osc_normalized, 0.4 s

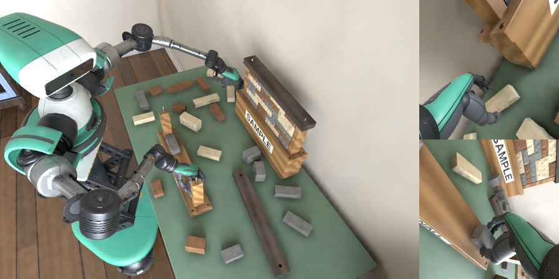R 475 -121 858, 21 -41 -89, 89 46 0, 38, tips 15 20 124, 24 72 126, 6 73 125, -10 42 56, -22 42 51. L 623 486 857, -1 20 -98, -100 -5 0, 56, tips 15 -11 124, 24 -83 126, 6 -82 126, -10 -40 66, -22 -39 59. Base. Camera 572 -669 1837, -3 63 -78, 100 5 0

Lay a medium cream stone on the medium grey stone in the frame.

[0.024, -0.038, -0.053, 0.019, -0.003, 0.000, 0.52, 0.000, 0.000, 0.000, 0.000, 0.000, 0.000, 0.000, 0.000, 0.000, 0.000, 0.000, 0.000, 0.000, 0.000, 0.000, 0.000, 0.004, -0.185, 0.000, 0.000, 0.007, 0.12, 0.001, -0.033, 0.000, 0.000, 0.045, 0.000, 0.000, 0.054, 0.000, 0.000, 0.000, 0.000, 0.000, 0.000, 0.000, 0.000, 0.000, 0.000]
